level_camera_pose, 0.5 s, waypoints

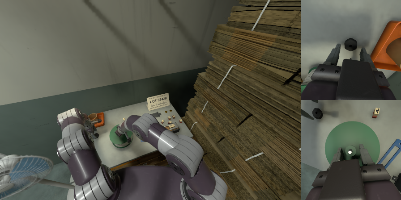R -239 755 401, -36 88 30, 65 0 76, 52. L -486 823 423, 1 100 -1, -34 1 94, 63. Base. Camera 875, 0 70 72, 100 0 0
R440689350464588530565500576052 L379706356501600499466501594063 B500500500

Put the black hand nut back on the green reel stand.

R444680347 L378714355501600500448501586063
